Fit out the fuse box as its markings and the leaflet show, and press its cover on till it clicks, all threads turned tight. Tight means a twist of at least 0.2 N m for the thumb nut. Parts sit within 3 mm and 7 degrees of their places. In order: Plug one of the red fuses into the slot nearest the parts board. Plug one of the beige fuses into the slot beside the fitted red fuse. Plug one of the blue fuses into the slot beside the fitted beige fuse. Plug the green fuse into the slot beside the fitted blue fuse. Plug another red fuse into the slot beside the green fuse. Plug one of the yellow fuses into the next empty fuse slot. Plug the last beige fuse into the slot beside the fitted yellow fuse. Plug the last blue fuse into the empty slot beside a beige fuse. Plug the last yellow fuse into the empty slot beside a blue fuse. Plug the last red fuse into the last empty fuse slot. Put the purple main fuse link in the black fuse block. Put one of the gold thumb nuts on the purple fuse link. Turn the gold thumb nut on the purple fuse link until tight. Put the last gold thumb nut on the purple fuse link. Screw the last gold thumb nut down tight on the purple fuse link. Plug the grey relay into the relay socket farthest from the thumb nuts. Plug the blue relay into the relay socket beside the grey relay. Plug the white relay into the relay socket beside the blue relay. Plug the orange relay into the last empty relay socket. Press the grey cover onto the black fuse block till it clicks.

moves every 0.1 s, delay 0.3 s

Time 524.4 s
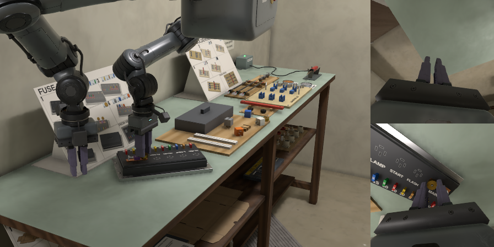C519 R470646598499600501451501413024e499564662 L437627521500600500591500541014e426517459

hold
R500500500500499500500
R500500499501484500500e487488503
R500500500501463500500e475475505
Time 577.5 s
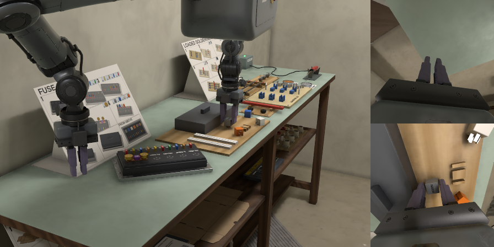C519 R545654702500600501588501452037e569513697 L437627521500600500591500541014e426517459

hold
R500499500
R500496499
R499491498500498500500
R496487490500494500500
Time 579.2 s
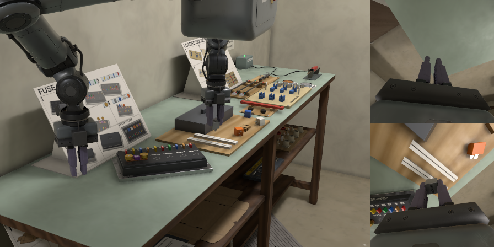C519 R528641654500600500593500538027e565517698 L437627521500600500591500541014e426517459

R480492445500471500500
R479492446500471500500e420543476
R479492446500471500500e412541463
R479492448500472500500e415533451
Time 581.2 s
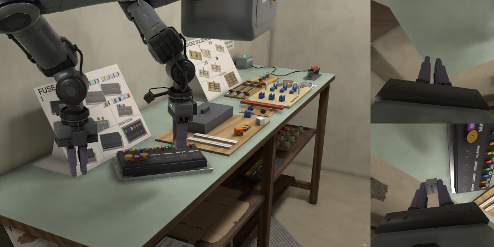C519 R498629575500600500473500596027e463534635 L437627521500600500591500541014e426517459

B500453501
B500447502
B500446502
B499452501
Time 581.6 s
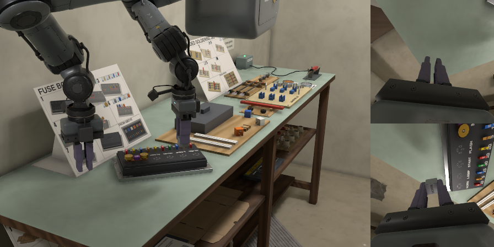C519 R503629587500600500473500596027e468534647 L441627533500600500591500542014e431517471

B499462501
B500477501
hold
hold
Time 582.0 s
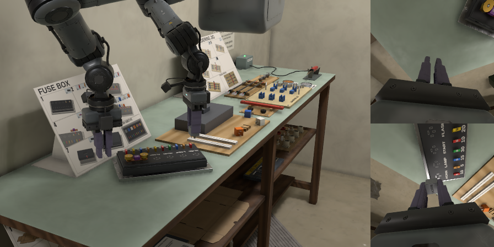C519 R510629606500600500473500596027e474534663 L449627552500600501591500542014e437517487

hold
hold
hold
hold
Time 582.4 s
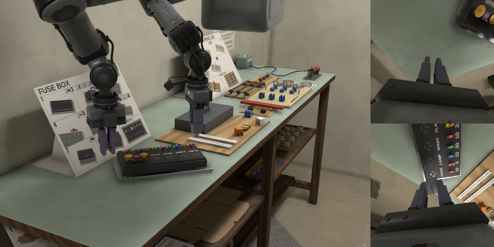C519 R511629608500600499472501596027e476534668 L450627554500600500591500542014e439517492

R500508501
R501517502
R501524502
R501527501
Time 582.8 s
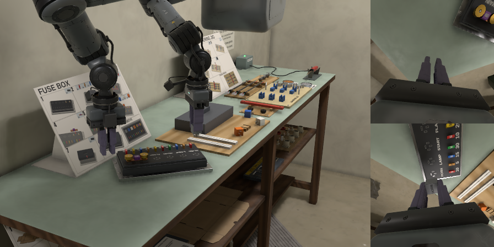C519 R511629608500600499472501596027e475534668 L450627554500600500591500542014e439517492

R501523501
R500516501
R500509501
R500505500
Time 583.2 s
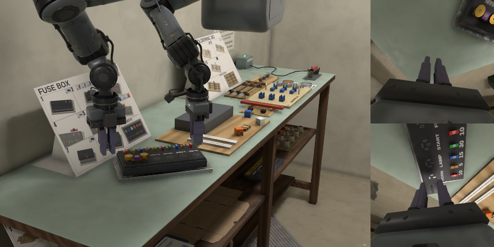C519 R511640609500600500472500596027e478540669 L450627554500600500591500542014e439517492

hold
hold
hold
R499501500500500501500
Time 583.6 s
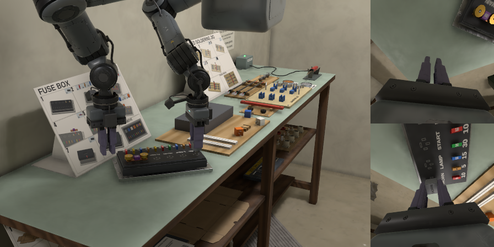C519 R511643610500600500472500596027e480543670 L450627554500600500591500542014e439517492

hold
R500502500
R500503500
R500504500
R500505501
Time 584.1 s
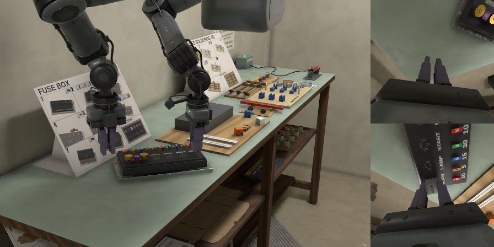C519 R511644610499600500472500596027e480543670 L450627554500600500591500542014e439517492

R501506501
R500507501e506509505
R500507501e508512507
R500508501e508511506
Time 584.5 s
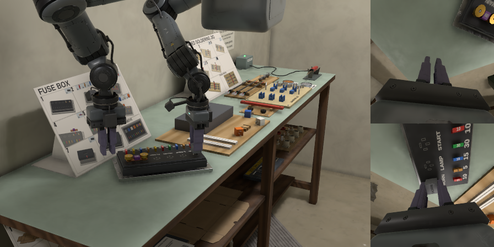C519 R511646609499600499472501596027e480544670 L450627554500600500591500542014e439517492

R500509501
R500509501
hold
hold
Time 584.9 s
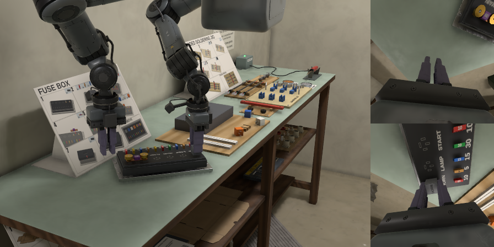C519 R511647609499600499472501596027e483547672 L450627554500600500591500542014e439517492

R500503501
R500500500
R500499500
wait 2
R500499500500500500510
R500499500500500500509
hold
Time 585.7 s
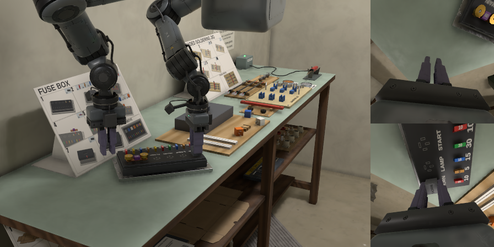C519 R511648609500600499472501596027e483548672 L450627554500600500591500542014e439517492

hold
hold
hold
R499499500
R500496501
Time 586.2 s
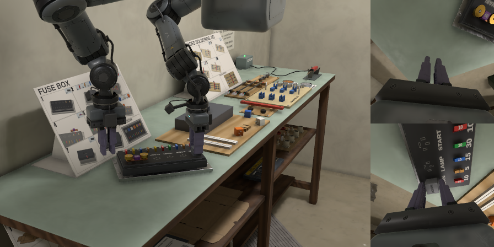C519 R511647609500600499472501596036e483548672 L450627554500600500591500542014e439517492

R501490502
R504482509500501500500
R509477517500503500500
R515481530500504500500
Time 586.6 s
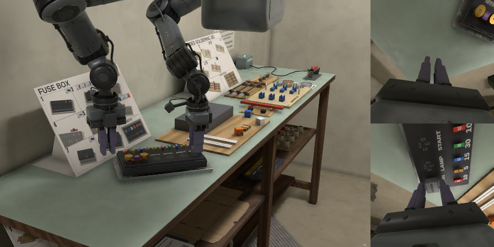C519 R511646610499600499472501596036e483547672 L450627554500600500591500542014e439517492

R521487541500505500500
R524493548501506500500e527499553
R525498550500506500500e542500561
R527501551500507500500e550492565
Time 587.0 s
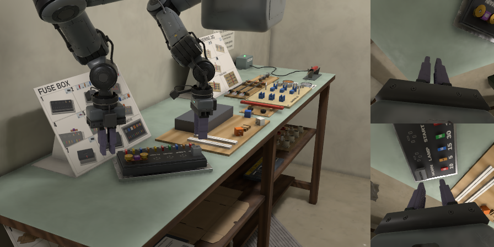C519 R516637619499600499477501597036e483543680 L450627554500600500591500542014e439517492

R527500552500507500500
R526500551500506500500
R526500551500506500500
R523500546500506500500
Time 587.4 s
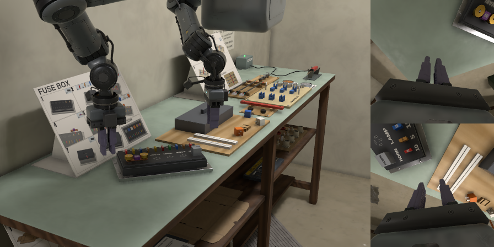C519 R527636642499600499487500599036e499540706 L450627554500600501591500542014e439517492

R520500540500505500500e591472528
R519501538500505500500e594476515
R522501542500505500500e595473503
R523500545500505500500e593473490
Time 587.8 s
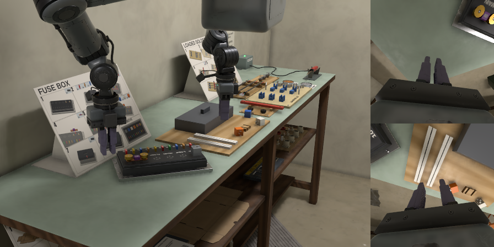C519 R538636665499600500497500600036e543525733 L450627554500600501591500542014e439517492

R524500548500506500500e582473482
R527500552500507500500e562471480
R526500554500507500500e540470483 Le499499501
R527500554501506500500e525473487
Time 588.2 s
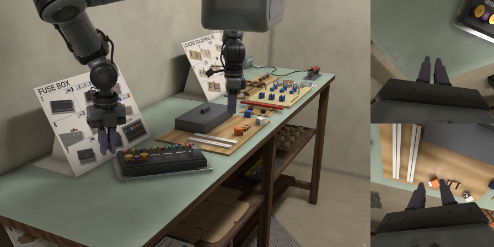C519 R549636685500600500505500600036e582513731 L450627554500600500591500542014e439517492

R527500553501506500500e520480488
R526500553500507500500e519484488
R525503551500507500500
R524506548500506500500
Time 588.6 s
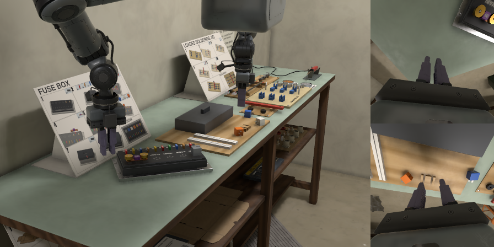C519 R559636705500600500514500599036e594504726 L450627554500600500591500542014e439517492

R521516540500505500500
R516526531501504500500
R509528519501503500500
R504525509
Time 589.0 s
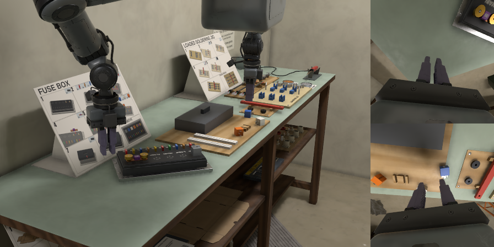C519 R569638727500600500523500597036e599499722 L450627554500600500591500542014e439517492

R502516503e482511509 Le500500499
R501507500
hold
hold
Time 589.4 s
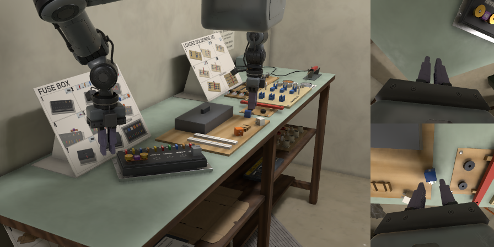C519 R573650735500600500527500596036e591506727 L450627554500600500591500542014e439517492

hold
hold
R500504500
R500508499499499500500
R499512499
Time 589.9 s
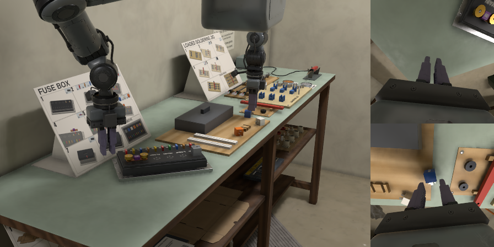C519 R573651735500600501527500596036e589507728 L450627554500600500591500542014e439517492

R499514500
R500513500500500499500
R501510499
R500506500
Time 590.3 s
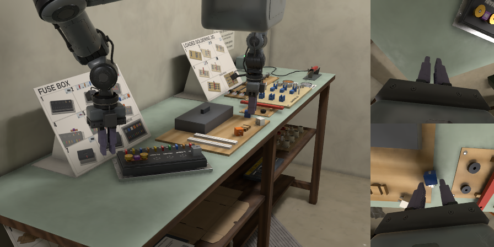C519 R573655735500600500526500597036e586510729 L450627554500600500591500542014e439517492

hold
hold
hold
R500500500500500500487
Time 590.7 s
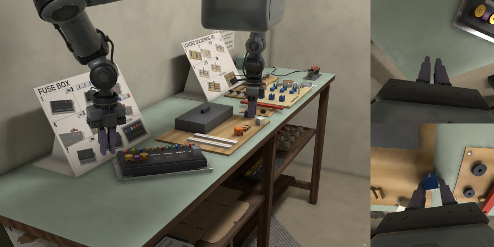C519 R573658734500600499526500597036e582514731 L450627554500600500591500542014e439517492

hold
hold
hold
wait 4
R500498500 L501500502501501500500
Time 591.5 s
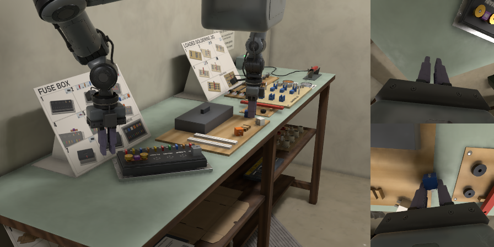C519 R573658734500600500526500597027e582514731 L450627554500600500591500542014e439517492

R500494500 L504500506503503499500
R496488495499498501500 L508500512506506498522
R490484486498495501500 L511499518509509497500
R481484475496491502500 L514499522512512497500
R472486463493487503500 L515499524513513497500
R467487456492485504500 L516499525514513498500
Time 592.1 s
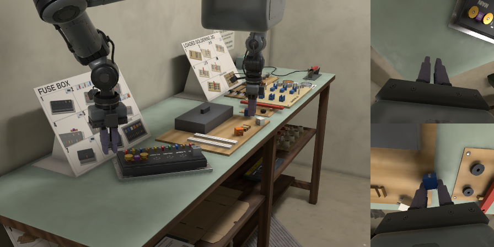C519 R572656734500600499525501597027e584511730 L452627557502600505593497538014e440518491

R464488453492484505500 L516499526515513499500
R464488452492484505500 L517499525515513499500
R464488452493484506500 L516498525515513499500
R463488453493484507500 L515498526515513500500
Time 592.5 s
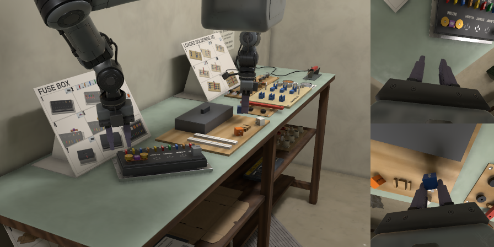C519 R561649719497599490507510599027e587508729 L458627567508597523598488518036e442520488

R464489452493484507500 L516498525515512501500
R464488452493484508500 L516498525516512501500e502508499
R464488452493484508500 L516498525516511502500e501509502
R464488453493484508500 L516497525516510503500
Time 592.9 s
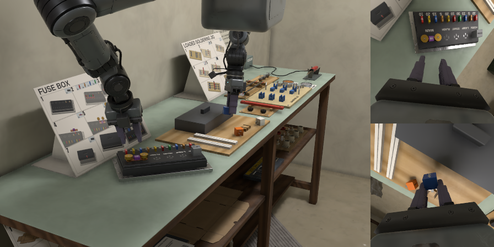C519 R545644697492597478481520596027e584510730 L465626579515590541599486495036e444524487

R463487454494484509500 L516497524515510503500
R464487453494485510500 L513497521512508502500
R464488453494486510500 L510496517508505501500
R463488452494485510500 L506497512505503501500
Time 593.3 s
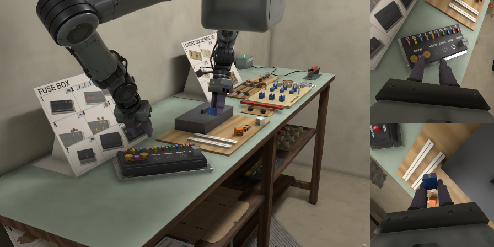C519 R527638674487592464452526584027e573519733 L473625591521577560596494473036e445530488

R463487452494485511500 L503498506
R464487453494486512500
R464487453495487512500e462521495
R464487453495487512500e459520492
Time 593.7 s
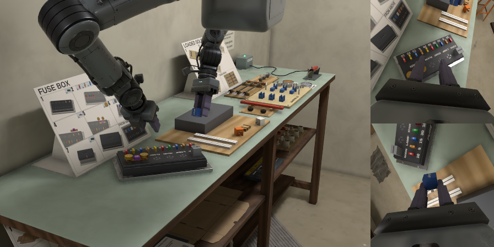C519 R514633655483587454433524570027e563526733 L476624598524571566594499466036e444532490

R464487453495487513500e460520489
R465487455495487513500
R468488458496488512500
R474490466497491510500
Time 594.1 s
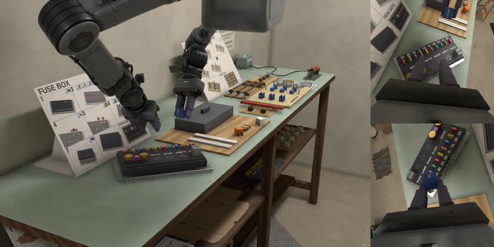C519 R498628634479580443417516553027e547536730 L477623598524571566594499466036e444532490

R482493477498495507500
R491496488499497504500
R497499496
hold
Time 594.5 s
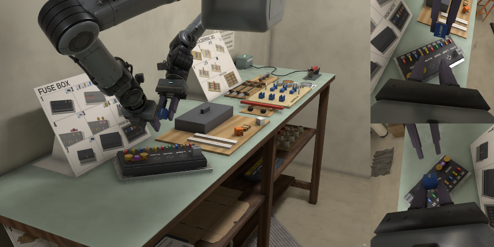C519 R484623616477572435407503537027e532543724 L476623598524571566594499466036e444532490

R500500500
hold
L501498504
L504495511
L508491518501500501500
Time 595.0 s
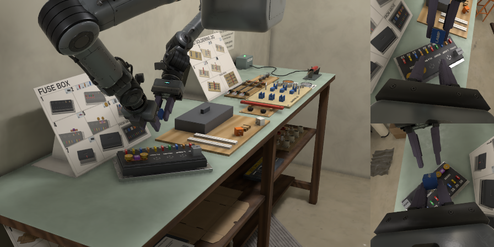C519 R482622612476571434406500534027e529545722 L477623598524571566594499466036e444532490

L510489523
L510490522e490503520
L507491519500499500500
L504494513
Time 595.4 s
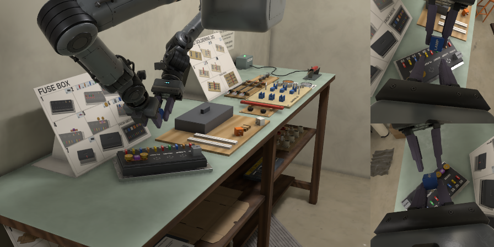C519 R482622612476571434406500534027e529545722 L479621604524570567594500466036e442534495

L502497506
L501499501500500500464
hold
hold
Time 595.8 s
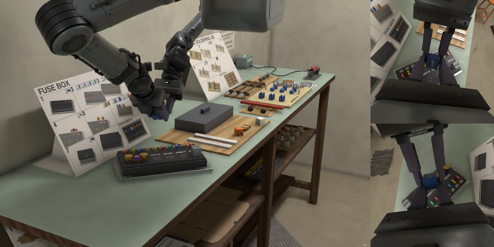C519 R482622612476571434406500534027e529545722 L481617611523570567594500467036e439535501

hold
hold
hold
R500500500500500500510
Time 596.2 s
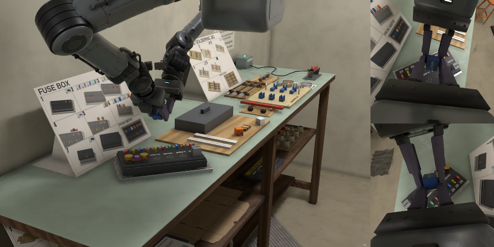C519 R482622612476571434406500534027e529545722 L482617611523570567594501467028e439535501

R500500500500500500509
hold
hold
R501499502 L500499499
R503497506 L499496496
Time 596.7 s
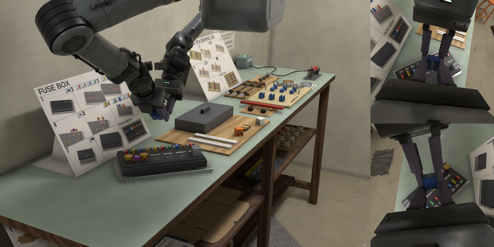C519 R482622612476571433406500534037e529545722 L482617611523570567594501467027e439535501

R510497514501501498500 L499495494497497498500
R520500523503503496500 L500496493494492494500
R530505532505504494500 L503501495490486490500
R537510538507506492500 L508507497485481487500
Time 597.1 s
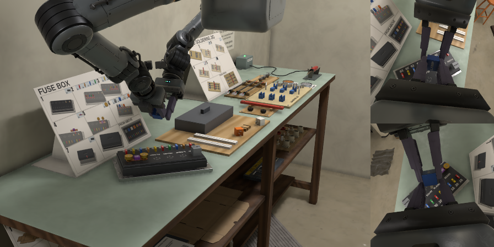C519 R483621614476571434406500534036e530544723 L481616610523571567595500468027e440534500

R541513541508507492500 L510511499483477486500
R542514542508507492500 L511513500483474486500
R543514541508507491500 L511514499483473487500e493509531
R542514542508507492500 L510514499483472488500
